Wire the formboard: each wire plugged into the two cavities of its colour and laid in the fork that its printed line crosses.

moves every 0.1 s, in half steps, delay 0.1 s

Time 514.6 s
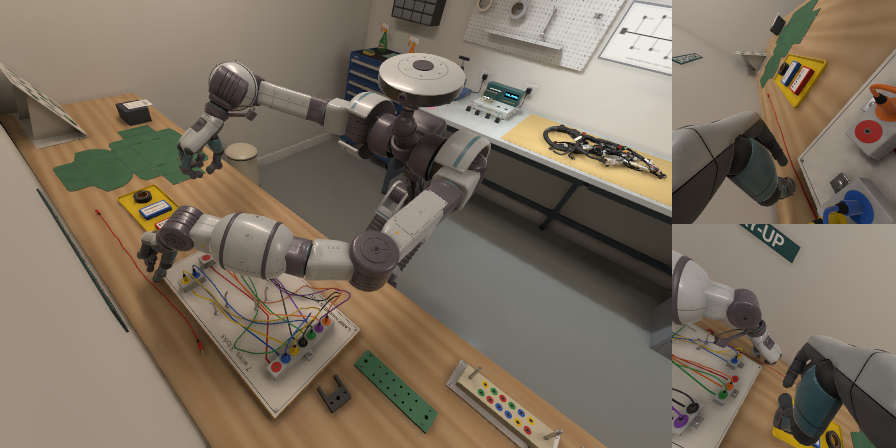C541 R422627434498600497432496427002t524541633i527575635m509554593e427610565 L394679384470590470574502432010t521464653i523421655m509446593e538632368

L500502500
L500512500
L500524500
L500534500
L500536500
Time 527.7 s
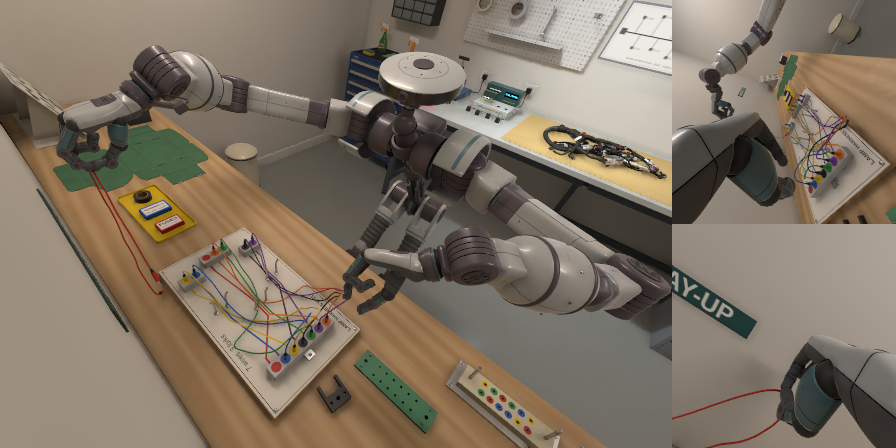C541 R381594388472591469438458434000t524551634i528565636m509556578e422602529 L529636343452580463573513433010t521464653i523421655m509446593e681620353

R428482566
R442486553
R460490537
R473494524
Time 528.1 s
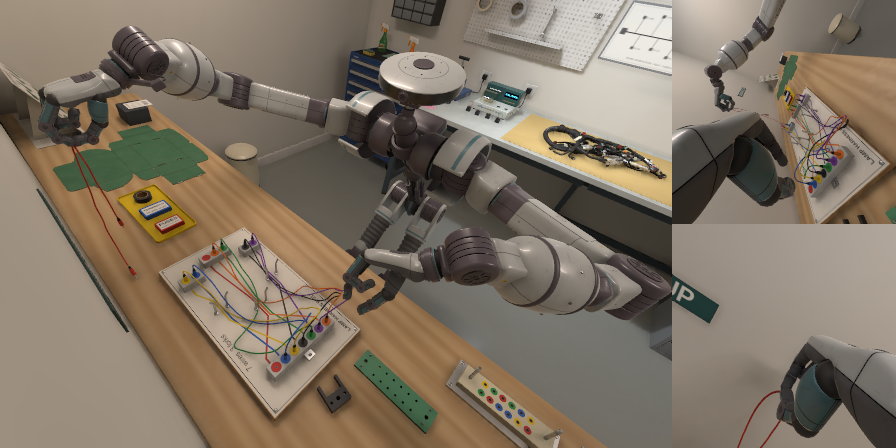C541 R367590401472591469438458433000t524551634i528565636m509556578e422603536 L530636342452580463573513433010t521464653i523421655m509446593e681620353

R486496513
hold
hold
hold
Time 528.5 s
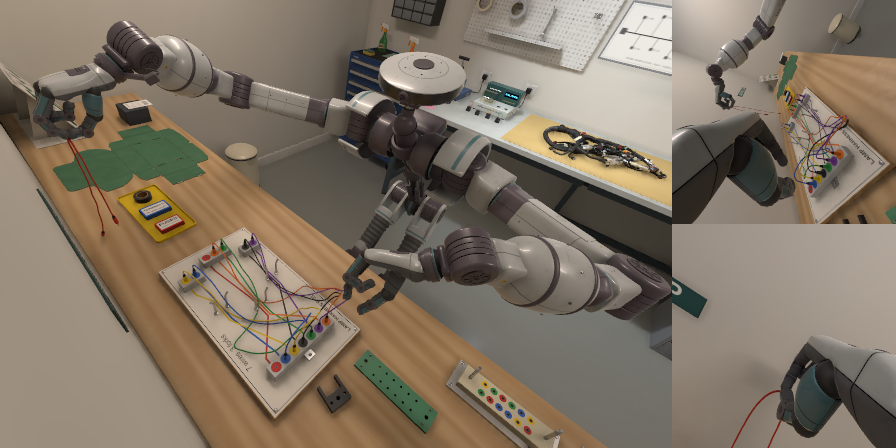C541 R364589403472591469438458434000t524551634i528565636m509556578e422603537 L530636342452580463573513433010t521464653i523421655m509446593e681620353

R500500500
hold
hold
hold
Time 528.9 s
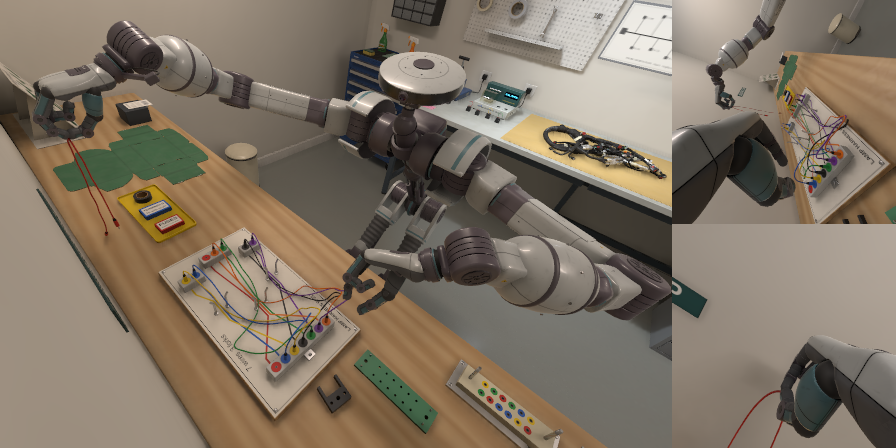C541 R364589403471591469438458434000t524551634i528565636m509556578e422603538 L530636342452580463573513433010t521464653i523421655m509446593e681620353

R500490500 L492500507
R500478500 L480500516
R500454500e503476490 L459498530
R501436498502498501500e505464482 L440498545
